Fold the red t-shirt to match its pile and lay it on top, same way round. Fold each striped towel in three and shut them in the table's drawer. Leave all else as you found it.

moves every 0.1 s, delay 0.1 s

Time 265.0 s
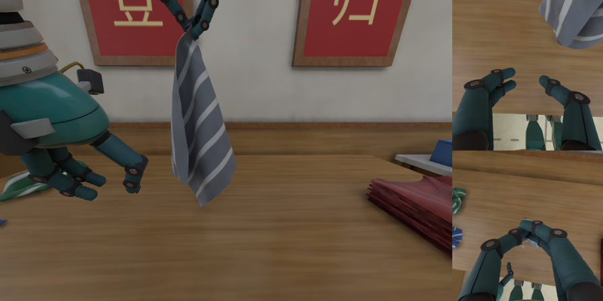C519 R485468335490582557599500517000t500494645i512496643m488506647e558437277 L461529298499589546600500500038t500528645i512472647m488473647e385470265 E500518

L532505513512500500500t500501500
L528504513511500500500
L524504511509500500500
L518503509507500500500
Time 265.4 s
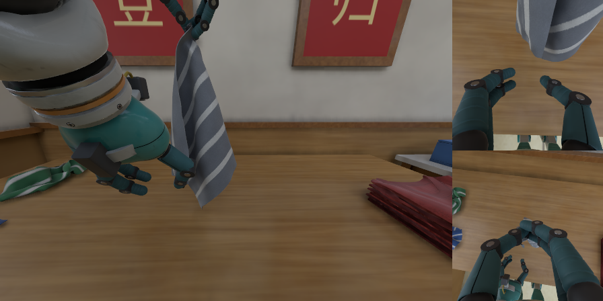C519 R485468335490582557599500517000t500494645i512496643m488506647e558437277 L474531304500580561600500500040t500529645i512472647m488473647e399478275 E500518

L510502505
L503500502
hold
hold
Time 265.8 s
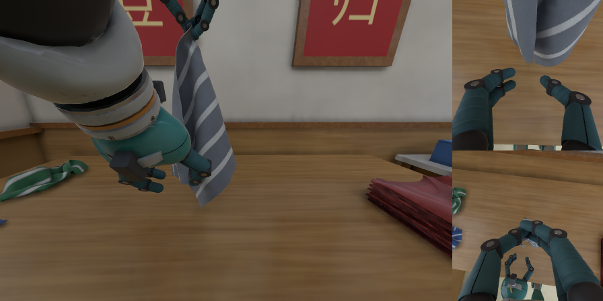C519 R485468335490582557599500517000t500494645i512496643m488506647e558437277 L478531306500577564600500500040t500529645i512472647m488473647e404480278 E500518

hold
hold
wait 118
L500502505501499500500t500502500i500498500m500497500
L499503511501497500500
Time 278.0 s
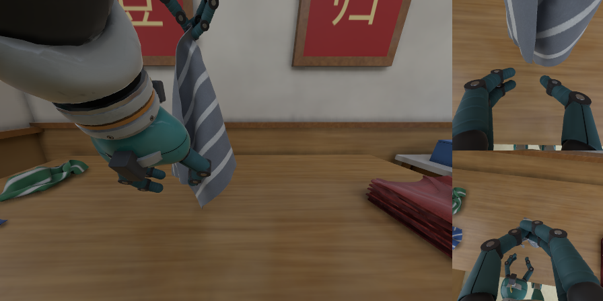C519 R485468335490582557599500517000t500494645i512496643m488506647e558437277 L478531306500577564600500500040t500529645i512472647m488473647e404480278 E500518

L499504517502495500500t500502500
L500505520502495501500
L499506521502494501500i500499500
L499505521502494500500
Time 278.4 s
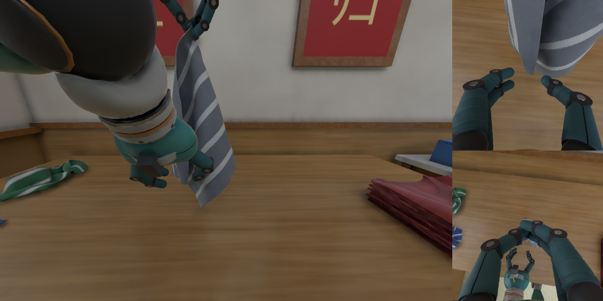C519 R485468335490582557599500517000t500494645i512496643m488506647e558437277 L478533313495575566600501507044t500531645i512470647m488470647e406481279 E500518

L499504518502495500500
L500503513502497500500
L500501507
hold
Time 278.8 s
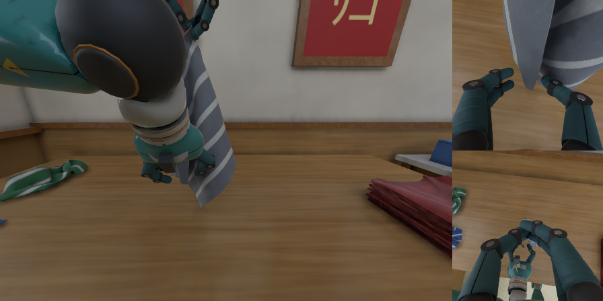C519 R485468335490582557599500517000t500494645i512496643m488506647e558437277 L477535320490573567599500514044t500531645i512470647m488470647e408483280 E500518

hold
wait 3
Lt500495500i500505500m500505500
hold
Lt500495500i500505500m500505500
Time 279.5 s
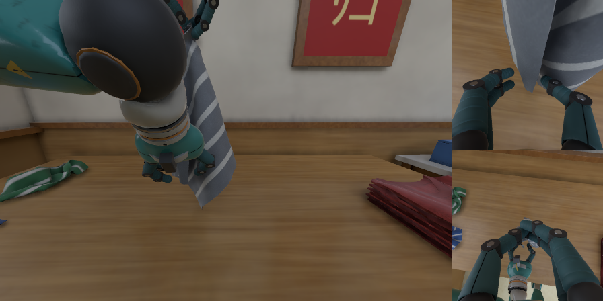C519 R485468335490582557599500517000t500494645i512496643m488506647e558437277 L477535320491573568599500514041t500529645i512471647m488472647e408483280 E500518

Lt500495500i500505500m500505500
Lt500495500i500505500m500505500
Lt500495500i500505500m500505500
Lt500495500i500505500m500505500
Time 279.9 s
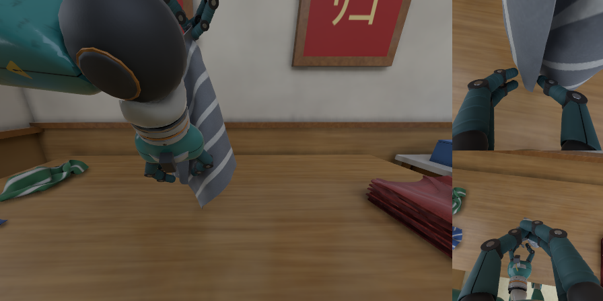C519 R485468335490582557599500517000t500494645i512496643m488506647e558437277 L477535320491573568599500514029t500523645i512477647m488477647e408483280 E500518

Lt500495500i500505500m500505500
Lt500495500i500505500m500505500
Lt500495500i500505500m500505500
Lt500495500i500505500m500505500
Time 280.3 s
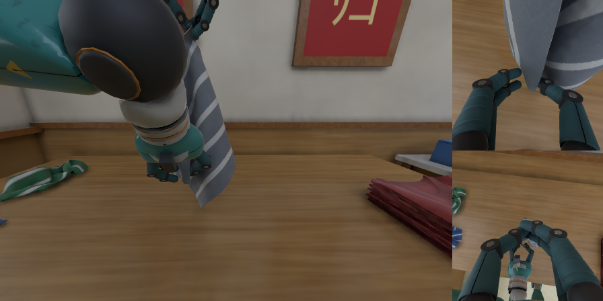C519 R485468335490582557599500517000t500494645i512496643m488506647e558437277 L477535320491573568599500514017t500517645i512483647m488483647e408483280 E500518

Lt500495500i500506500m500505500
Lt500495500i500506500m500505500
Lt500495500i500506500m500505500
Lt500495500i500506500m500505500
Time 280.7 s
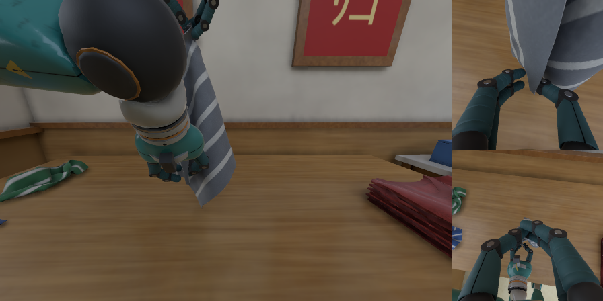C519 R485468335490582557599500517000t500494645i512496643m488506647e558437277 L477535320491573568599500514006t500511645i512489647m488488647e408483280 E500518

Lt500495500i500506500m500505500
Lt500495500i500506500m500505500
Lt500495500i500507500m500506500
Lt500499499m500507499
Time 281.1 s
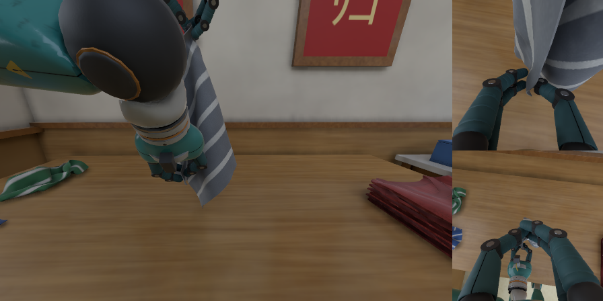C519 R485468335490582557599500517000t500494645i512496643m488506647e558437277 L477535320491573568599500514000t500509646i512493648m488492648e408483280 E500518

Lt500497499i500505498m500506499
Lt500485494i500513494m500511495
Lt500475487i500520489m500517491
Lt500469481i500526485m500523486
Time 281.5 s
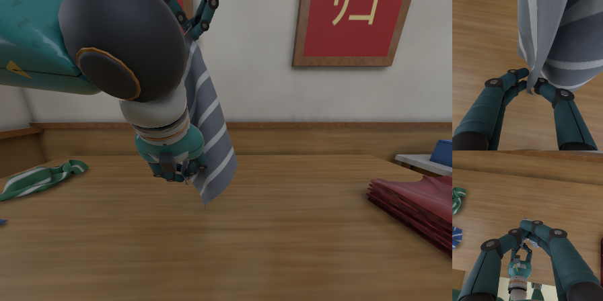C519 R485468335490582557599500517000t500494645i512496643m488506647e558437277 L477535320491573568599500514000t500509647i512494649m488494648e408483280 E500518

hold
hold
Lt500473483m500521488
hold
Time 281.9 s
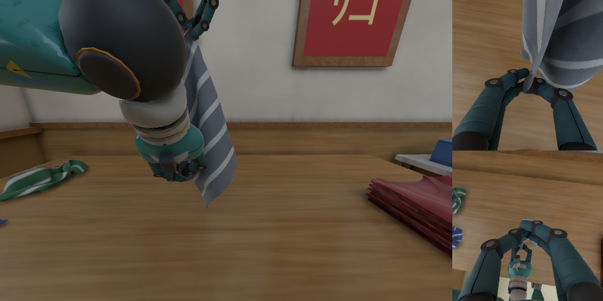C519 R485468335490582557599500517000t500494645i512496643m488506647e558437277 L477535320491573568599500514000t500505645i512495648m488496647e408483280 E500518

hold
hold
hold
hold
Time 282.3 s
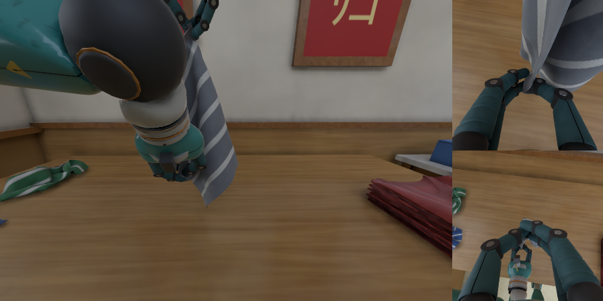C519 R485468335490582557599500517000t500494645i512496643m488506647e558437277 L477535320491573568599500514000t500505645i512495648m488496647e408483280 E500518

hold
hold
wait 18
R505500501499501500500 L496497502499502501500
R510500503499502500500 L492494504498504502500
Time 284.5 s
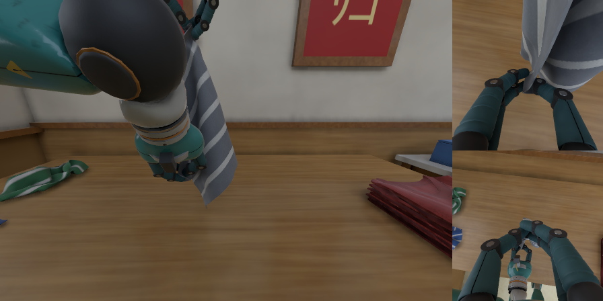C519 R485468335490582557599500517000t500494645i512496643m488506647e558437277 L477535320491573567599500513000t500505645i512495648m488496647e408483280 E500518

R513500505499502501500 L489491506498505503500
R515501505498503501500 L488490507497507504500
R517502506498504501500 L487488509497508504500e484481494
R519502506498504501500 L485486510497509504500
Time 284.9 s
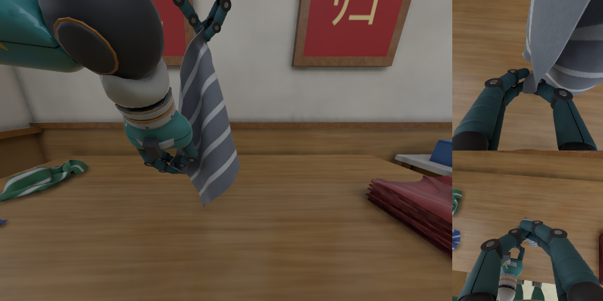C519 R492468337492583555599502512000t500494645i512496643m488506647e562437277 L472531323493575565600506504000t500505645i512495648m488496646e404478278 E500518

R520503507497504501500 L485485511496510505500
R521503508497504501500 L485482512495511505500
R523505508497505501500 L486481513495511506500
R523506509497505501500 L488481515495512506500
